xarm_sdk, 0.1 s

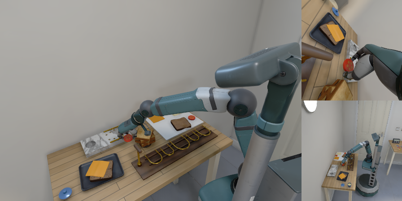R 412 459 109, 32 -8 -94, 23 97 0, 27, tips 15 18 124, 15 77 125, 6 43 72. Camera -306 504 731, 84 -20 -50, -26 -96 -4
arm.set_servo_cartesian([412.2, 458.6, 108.7, -179.8, 19.4, 166.8])
arm.set_gripper_position(236)
arm.move_thumb(15.2, 18.4, 124.4)
arm.move_index(15.0, 76.6, 125.4)
arm.move_middle(6.2, 43.4, 71.6)

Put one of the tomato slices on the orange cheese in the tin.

arm.set_servo_cartesian([388.1, 509.7, 105.5, -180.1, 19.8, 171.2])
arm.set_gripper_position(106)
arm.move_thumb(15.2, 21.1, 124.7)
arm.move_index(15.7, 74.0, 124.7)
arm.move_middle(6.2, 43.3, 72.4)
